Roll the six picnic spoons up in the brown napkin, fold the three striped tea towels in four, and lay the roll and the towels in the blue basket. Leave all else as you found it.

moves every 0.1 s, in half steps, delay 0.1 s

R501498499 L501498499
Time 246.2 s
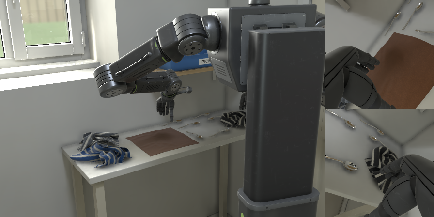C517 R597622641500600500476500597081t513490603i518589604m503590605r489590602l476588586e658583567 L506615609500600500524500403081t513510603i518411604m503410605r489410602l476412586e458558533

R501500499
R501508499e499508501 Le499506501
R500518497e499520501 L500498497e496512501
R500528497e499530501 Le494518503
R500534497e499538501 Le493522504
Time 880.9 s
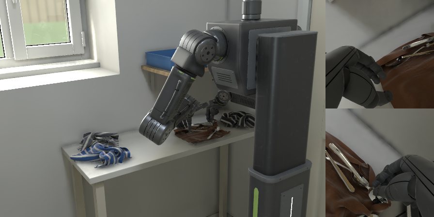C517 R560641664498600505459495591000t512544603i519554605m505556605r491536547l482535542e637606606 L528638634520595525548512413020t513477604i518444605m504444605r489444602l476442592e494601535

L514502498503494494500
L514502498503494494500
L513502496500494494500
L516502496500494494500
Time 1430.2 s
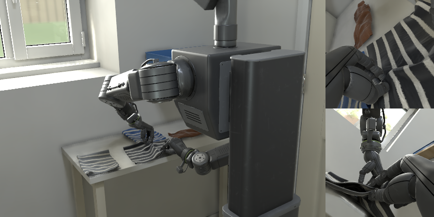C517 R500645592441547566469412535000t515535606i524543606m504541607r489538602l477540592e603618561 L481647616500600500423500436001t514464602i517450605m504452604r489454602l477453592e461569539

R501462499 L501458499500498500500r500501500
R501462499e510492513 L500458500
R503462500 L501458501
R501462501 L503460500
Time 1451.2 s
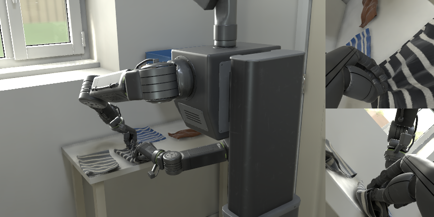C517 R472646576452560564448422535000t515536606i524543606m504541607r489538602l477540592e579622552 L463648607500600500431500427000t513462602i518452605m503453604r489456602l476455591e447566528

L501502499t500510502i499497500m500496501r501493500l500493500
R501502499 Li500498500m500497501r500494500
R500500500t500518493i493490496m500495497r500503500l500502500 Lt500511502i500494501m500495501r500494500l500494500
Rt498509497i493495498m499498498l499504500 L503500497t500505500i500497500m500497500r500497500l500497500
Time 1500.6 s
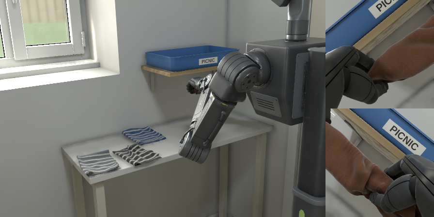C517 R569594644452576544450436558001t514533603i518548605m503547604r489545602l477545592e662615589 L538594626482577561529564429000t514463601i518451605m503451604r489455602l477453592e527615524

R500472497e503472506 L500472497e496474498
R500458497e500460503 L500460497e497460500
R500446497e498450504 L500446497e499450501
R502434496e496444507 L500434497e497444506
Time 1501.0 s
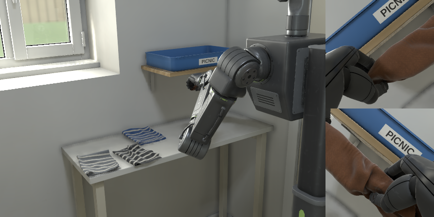C517 R569589644452576544450436558001t514533603i518548605m503547604r489545602l477545592e662611590 L537589626482577561529564429000t514463601i518451605m503451604r489455602l477453592e526612524

R502432496e496444507 L500434497e498444507
R501438499e496446504 L501440499e498446504
R501444499e497448503 L500446497e500448500
R501450499e500448500 L500450497e500448497
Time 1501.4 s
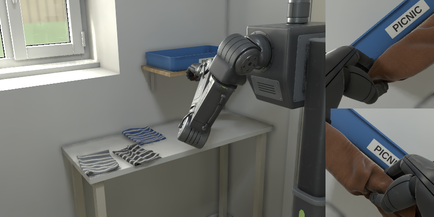C517 R569578644453576544450436558001t514533603i518548605m503547604r489545602l477545592e662601590 L538578627482577561529564429000t514463601i518451605m503451604r489455602l477453592e526602525

R500448497e500448500 L500450497e500448497
R500448497e500448500 L500448497e499448499
R500446497e499448501 L500446497e500448500
R500446497e499448501 L500446497e500448500
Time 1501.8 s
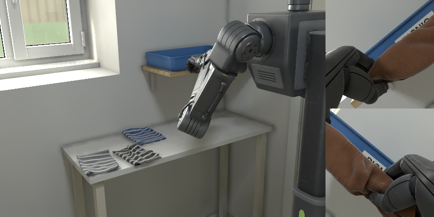C517 R569569644452576544450436558001t514533603i518548605m503547604r489545602l477545592e662592590 L537569626482577561529564429000t514463601i518451605m503451604r489455602l477453592e526593525

R500446497e500448500 L500448497e500448500
R502446496e500448500 L501448499e499448499
R502446496e499448501 L500446497e500448500
R500446497e499448501 L500446497e500448500
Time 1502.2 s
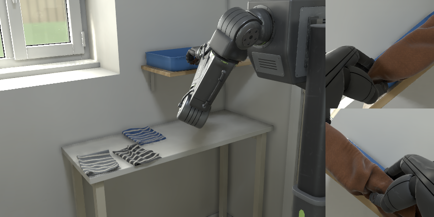C517 R569560644452576544450436558001t514533603i518548605m503547604r489545602l477545592e662583590 L537560627482577561529564429000t514463601i518451605m503451604r489455602l477453592e526584525

R501446499e499448501 L500448497e499448499
R501452499e500450497 L500454497e499450496
R500464497e503456494 L500464497e500454492
R500478497e503470494 L502478496e502470493
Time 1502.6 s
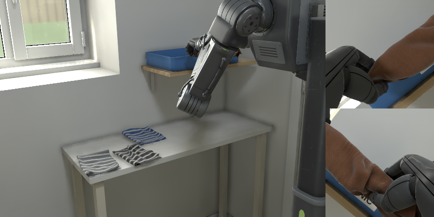C517 R569552644452576544450436558001t514533603i518548605m503547604r489545602l477545592e662574590 L537552627482577561529564429000t514463601i518451605m503451604r489455602l477453592e526575525

Re500486497
hold
hold
hold
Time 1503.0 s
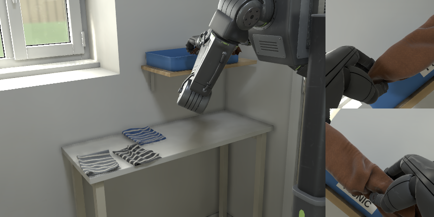C517 R569550644453576544450436558001t514533603i518548605m503547604r489545602l477545592e662571589 L538550626482577561529564429000t514463601i518451605m503451604r489455602l477453592e526572524

hold
R502496496
hold
hold
hold
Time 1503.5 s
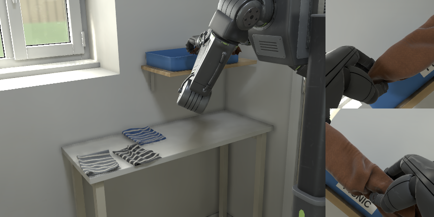C517 R569550644452576544450436558001t514533603i518548605m503547604r489545602l477545592e662571589 L538550626482577561529564429000t514463601i518451605m503451604r489455602l477453592e526572524

hold
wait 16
R498484504 L498486504
R497472511499500499500 L497472511
R494462517 L495462515
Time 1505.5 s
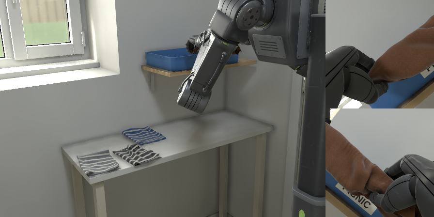C517 R569549644452576544450436558001t514533603i518548605m503547604r489545602l477545592e662571590 L537549627482577561529564429000t514463601i518451605m503451604r489455602l477453592e526571524

R495460518 L494462517499502499500
R494460517499500499500 L494462517
R494458517499500499500 L494460517
R494458517499500499500 L495460515499500499500
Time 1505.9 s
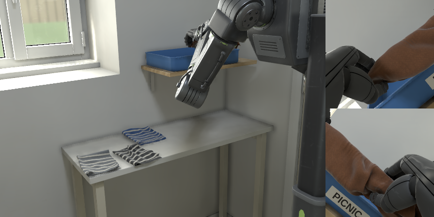C517 R568542648453577543449437558001t514533603i518548605m503547604r489545602l477545592e659568595 L536543630483577561529563428000t514463601i518451605m503451604r489455602l477453592e525569530

R494458517499500499500 L495460515
R494462520499500499500 L495462518e479468536
R492466521 L494466520e466460534
R491472525496500498500 L491474525496500498500e468462533
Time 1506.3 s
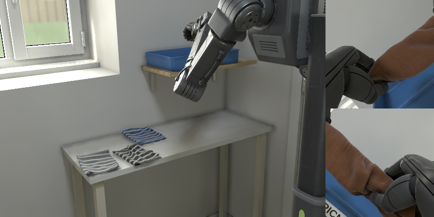C517 R566536652454578542448438559001t514533603i518548605m503547604r489545602l477545592e655564601 L536536634484578560529562428000t514463601i518451605m503451604r489455602l477453592e524565536

R488482528494500497500 L486484529494500497500
R485488534495500494500 L485490534494502497500
R485494536495500494500 L485494536494502497500e485468528
R483496538495500494500 L485496536493500498500e475460526
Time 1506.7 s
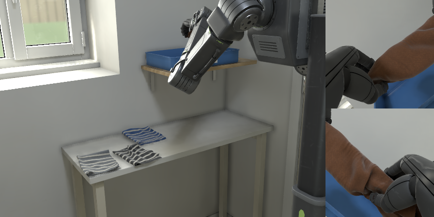C517 R564533657456581540447441561001t514533603i518548605m503547604r489545602l477545592e651560606 L533534640485580558530560426000t514463601i518451605m503451604r489455602l477453592e520559542

R483496538494500497500 L482496536492500497500e479460528
R483498538494500497500 L482498536492500497500e488466528
R483498535494500497500 L482500536493500496500e488464525
R483502535495500494500 L485502536492500497500e484460524
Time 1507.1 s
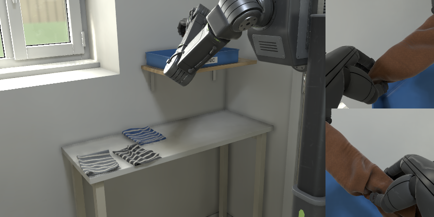C517 R561534664458583537445445563001t514533603i518548605m503547604r489545602l477545592e648556610 L530534647486583554531555423000t514463601i518451605m503451604r489455602l477453592e517553546

R485506534493500493500 L483506535492500497500e487462524
R485510534492502491500 L484512532490500495500e494470522
R484514532490502493500 L484514532490500495500e494468522
R482516531490500493500 L484516532490500495500e490462521
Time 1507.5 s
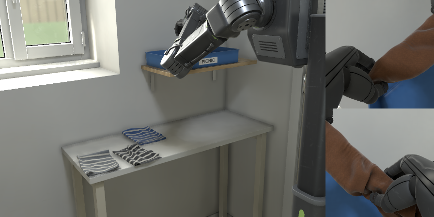C517 R558535671462587533443450565001t514533603i518548605m503547604r489545602l477545592e644553613 L527535653488586549532550420000t514463601i518451605m503451604r489455602l477453592e515547550

R484516529490500493500 L484516529490500495500
R490510518 L488512519492500497500
hold
hold
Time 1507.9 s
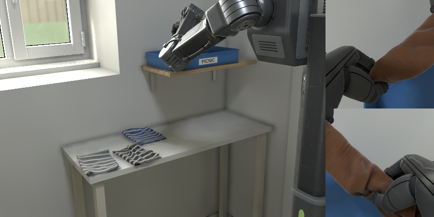C517 R555538676466590528441456568001t514534603i518548605m503547604r489545602l477545592e640549615 L525539658490589544533544417000t514463601i518451605m503451604r489455602l477453592e514542553

R502496496
hold
hold
hold
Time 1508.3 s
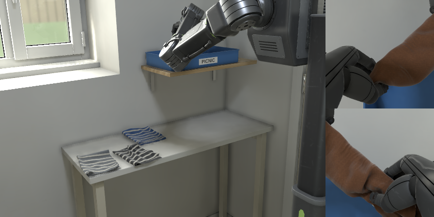C517 R556538676466590528441456568001t514534603i518548605m503547604r489545602l477545592e639549615 L525538658490589544533544417000t514463601i518451605m503451604r489455602l477453592e514541554

hold
hold
hold
hold
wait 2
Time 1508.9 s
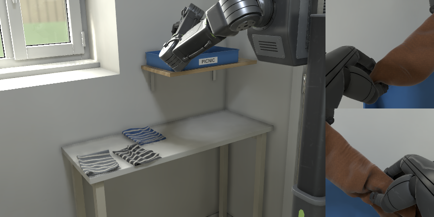C517 R556538676466590528441456568001t514534603i518548605m503547604r489545602l477545592e639549615 L525538658490589544533544417000t514463601i518451605m503451604r489455602l477453592e514541554

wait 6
R500500497 L500500497
R500504497499500499500 L500504497499500499500
R500508497497500497500r500498500 L500508497496500498500
R500510497496500496500 L500512497496500498500
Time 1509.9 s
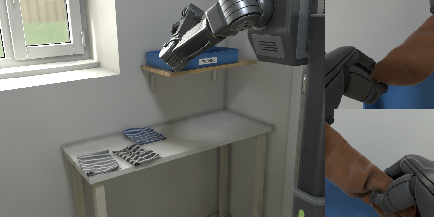C517 R555539676466590528441456568001t514534603i518548605m503547604r489545602l477545592e639549615 L525539658491590544533544417000t514463601i518451605m503451604r489455602l477453592e514541554

R500512500 L500512497496500498500
R500512500497500497500 L500512497496500498500e497494503
R500510497497500497500 L500512497496500498500e494490503
R500510497496500496500 L499512499496500498500e494488503
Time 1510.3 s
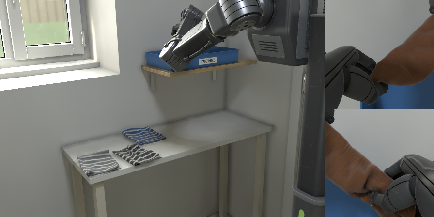C517 R555541676468591526440459569001t514534603i518548605m503547604r489545603l477545592e639549615 L525541658491591541534541416000t514463601i518451605m503451604r489455602l477453592e514541554

R500510497 L499512499494500497500e497490503
R499512499494500497500 L500512497e497492503
R500512497 L500512497496500498500e497494503
R500512497496500496500 L500512497496500498500e498494504
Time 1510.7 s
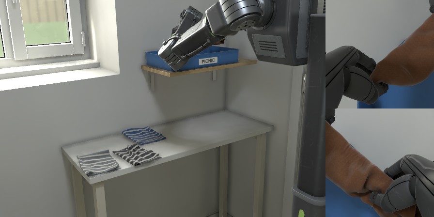C517 R555543676470592524439462570001t514534603i518548605m503547604r489545603l477545592e639549615 L524544658493592538535538414000t514463601i518451605m503451604r489455602l477453592e513540554

R501510499497500497500 L499512499496500498500
R500510500497500497500 L500512497494500497500
R499510499497500497500 L500512497
R500512497496500496500 L500512497496500498500
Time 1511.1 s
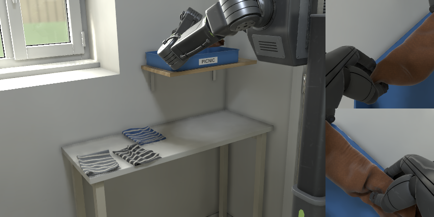C517 R555546676472593522439465571001t514534603i518548605m503547604r489545603l477545592e638549615 L524546659494593536535536413000t514463601i518451605m503451604r489455602l477453592e513539554

R500512497 L500512497494500500500
R501512499497500497500 L500512497494500500500
R501512499497500497500 L500512497496500498500
R501512499496500498500 L500512497496500498500
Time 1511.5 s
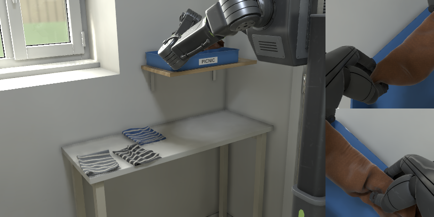C517 R555548676474594520438467571001t514534603i518548605m503547604r489545603l477545592e638549615 L524549659494594533535533412000t514463601i518451605m503451604r489455602l477453592e513539554

R500510497496500498500 L500512497496500498500
R500510497497500497500 L500512497496500498500
R500510497497500497500 L500512497
R500512497497500497500 L500512497497498497500
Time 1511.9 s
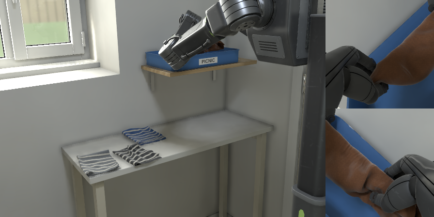C517 R555551677475595518437470572001t514534603i518548605m503547604r489545603l477545592e637549615 L524551659495595530535530411000t514463601i518451605m503451604r489455602l477453592e514540555

R500512497497500497500 L500512497
R500512497497500497500 L500512497496500498500
R500510497 L500512497
R500510497497500497500 L500512497496500498500
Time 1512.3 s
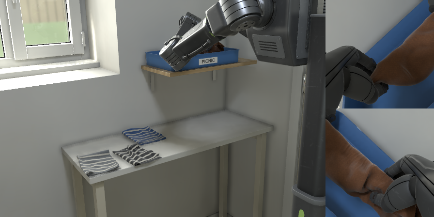C517 R555553677477596517437472572001t514534603i518548605m503547604r489545603l477545592e637549614 L524554659496596529536528411000t514463601i518451605m503451604r489455602l477453592e514540555

R500510497 L500512497
R500512497497500497500 L500514497496500498500
R500512497 L500514497
R500512497496500498500 L500512497496500498500
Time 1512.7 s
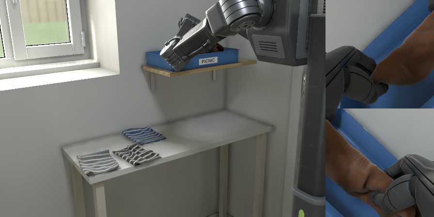C517 R555556677478596515436474573001t514534603i518548605m503547604r489545603l477545592e637549614 L524556659497596527537526411000t514463601i518451605m503451604r489455602l477453592e515541555

R500512497 L500512497
R500510497497500497500 L500512497
R502512496497500497500 L500512497497500500500
R503510497 L500512497496500498500
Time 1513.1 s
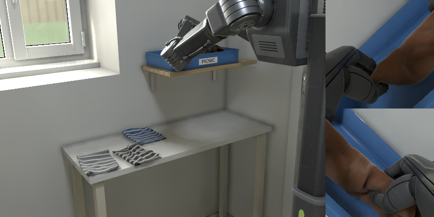C517 R555558677479597513436476573001t514534603i518548605m503547604r489545603l477545592e636550614 L524559659498597525537524410000t514463601i518451605m503451604r489455602l477453592e515541555

R501512499497500497500 L500512497
R501512499 L501512499497500497500
R500510497499500499500 L500510497
L500506497
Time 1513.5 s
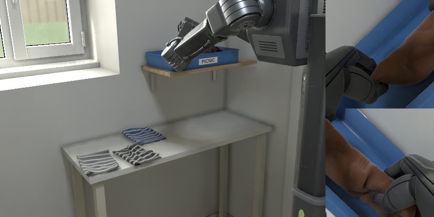C517 R555561677481597512436479574001t514534603i518548605m503547604r489545603l477545592e636550614 L524561659499597523537522410000t514463601i518451605m503451604r489455602l477453592e516541555

hold
hold
L502498496
hold
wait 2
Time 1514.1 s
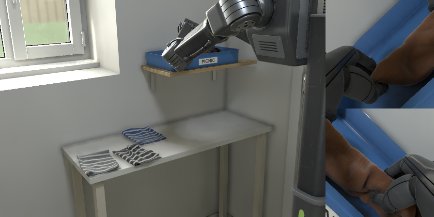C517 R555562677481598511436479574001t514534603i518548605m503547604r489544603l477545592e636550614 L524562659499597522537521410000t514463601i518451605m503451604r489455602l477453592e516542555

R502496496
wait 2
L502498496
hold
L502498496499500501500
hold
R499500499497500500500 L500500497497500500500
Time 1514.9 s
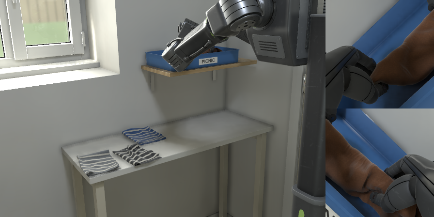C517 R555562677481598511436479574001t514534603i518548605m503547604r489544603l477545592e636550614 L524562659499598522537521409000t514463601i518451605m503451604r489455602l477453592e516542555

R499504501496500498500 L499504499496500498500
R497506503494500497500 L499508499496500498500
R499508501496500496500 L499508499496500498500
L500506497496502498500
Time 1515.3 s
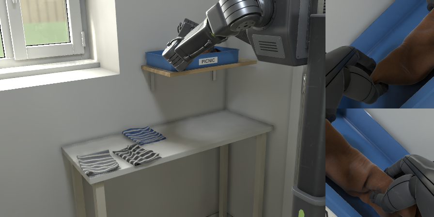C517 R555563677482598509435482574001t514534603i518548605m503547604r489544603l477545592e635549614 L524563659499598520537519409000t514463601i518451605m503451604r489455602l477453592e517541556

R500502497
hold
L500498497
hold
hold
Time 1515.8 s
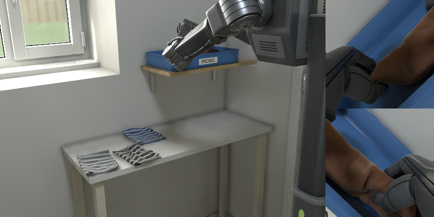C517 R554564677483598508435483574001t514534603i518548605m503547604r489544603l477545592e634549614 L524564659500598518536517408000t514463601i518451605m503451604r489455602l477453592e517541556

hold
hold
R500498497t500511496i499491497r500499499l500501500 Lt501493497i499507497
R499498499t500504499i499496498m500501500r500502499l500504500 L500498497t499500500i500503499m501500500r500497500l500496500
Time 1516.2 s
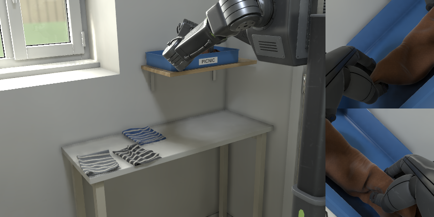C517 R554564677483598508435483574001t514534603i518548605m503547604r489544603l477545592e634549614 L524564659500598518536517408000t514463601i518451605m503451604r489455602l477453592e517541557

Rt499492501i500506500m500508501r501510500l499510500 L500498500t499511503i500495501m500494501r500490500l500492500
R500496500t499494502i500504500m500504501r501507500l499507500 Lt499511503i500496501m500496501r500492500l501494500
R500496500t499487501i500509500m500508501r501508500l500507500 Lt499516502i500490501m500492501r500490500l500491500
R500496500t499493501i500503500m500502500r500503499l501504500 L499496499t500505501i500498500m500499500r500498500l500497500
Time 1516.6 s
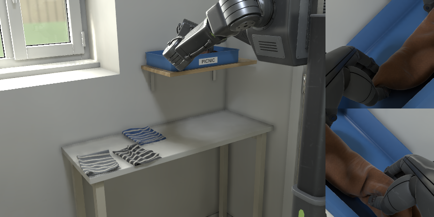C517 R554564678483598508435483574012t513528604i517552605m503552605r490552603l476553592e634549614 L523564659500598518536517408013t513472604i517447605m503447605r489446602l477446592e517540557

Rt499489500i500507500m500506500r500507500l500508500 L499496499t500507500i500494500m500494500r500494500l500493500
R499498499t499495500i500501500m500502500r500503500l501504500 Lt500501500i500499500m500499500r500499500l500498500
R499498499t500493499i500506500m500507500r500507500l501507500 L500498500t500507500i500493500m500493500r500493500l500493500
R500498500t500501500i500502500m500502500r500502500l501502500 Lt500502500i500499500m500499500r500499500l500498500
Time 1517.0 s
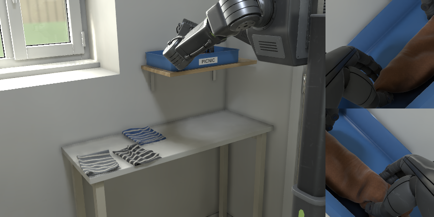C517 R554564678483598508435483574028t512517605i517558605m503558605r490558602l476560592e634548614 L523564660500598518536517408025t512479604i517442606m503442605r489441603l477440592e517540557

R500496500t501497500i500507500m500507500r500507500l500507500 L499498501t500507500i500494500m500494500r500494500l500494500
R500496500t501497500i500506500 Li500495500m500495500r500495500l500495500
Rl500505500
Rt500498500i500502500
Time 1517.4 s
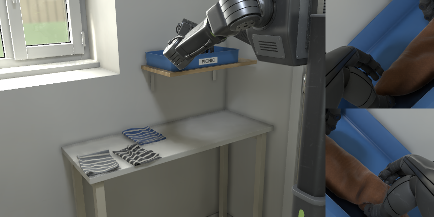C517 R554563679483598508435483574039t513514604i517565605m503565605r490565602l477567592e633548615 L523564660500598518536517408038t512486605i518435606m503435605r489435603l477433592e518540557

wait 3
R500496497t500499500i500501500m500502500r500502500l500501500 L500496497t500502500i500499500m500499500r500499500l500498500
R500494497t500498500i500502500m500503500r500503500l500502500 L499492496m500498500r500498500
R500490497l500502500 L499488496t500503500i500498500m500498500l500498500
R500490497t500498500i500502500r500502500l500502500 L499488496501498501500m500498500r500498500l500498500
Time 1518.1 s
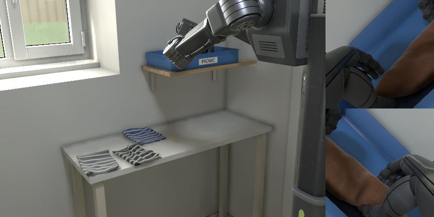C517 R554563679483598508435483574043t513512605i518567605m503567605r490568602l477569592e633548615 L523563660500598518536517408042t512488605i518433606m503433605r489433603l477431592e517540558

R500488497t500498500i500502500m500502500r500502500l500502500 L500488497t500502500i500497500m500498500r500498500l500498500
R500488497t500498500i500502500l500502500 L500490497t501502500m500498500r500498500l500498500
R501488499500502500500t500498500i500502500m500502500r500502500l500502500 L500488497t501502500i500497500m500498500r500497500l500498500
R501486499t500498500i500502500m500502500r500502500l500502500 L499486496t500502500m500498500
